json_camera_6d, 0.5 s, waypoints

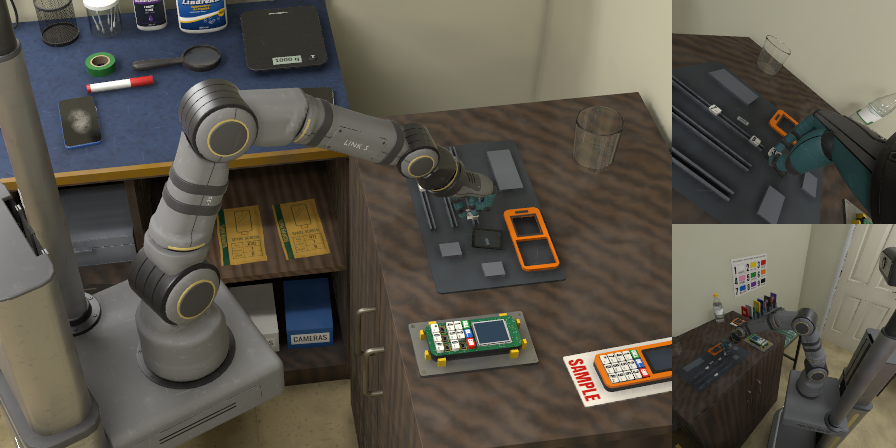R 214 -20 1792, -1 57 82, 99 -11 9, 0, tips 13 30 105, 14 49 106, 6 37 57. Base. Camera 1305, -1 -71 -70
{"arm": {"position": [0.214, -0.020, 1.792], "rotation": [-0.137, -0.811, 0.568, 0.990, -0.107, 0.086], "gripper": 0.000, "thumb": [0.013, 0.030, 0.105], "index": [0.014, 0.049, 0.106], "middle": [0.006, 0.037, 0.057]}, "base": [0.000, 0.000, 0.000]}

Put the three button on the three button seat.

{"arm": {"position": [0.191, 0.123, 1.649], "rotation": [-0.136, -0.810, 0.571, 0.991, -0.104, 0.090], "gripper": 0.000, "thumb": [0.014, 0.034, 0.103], "index": [0.014, 0.044, 0.104], "middle": [0.006, 0.037, 0.057]}, "base": [0.000, 0.000, 0.000]}
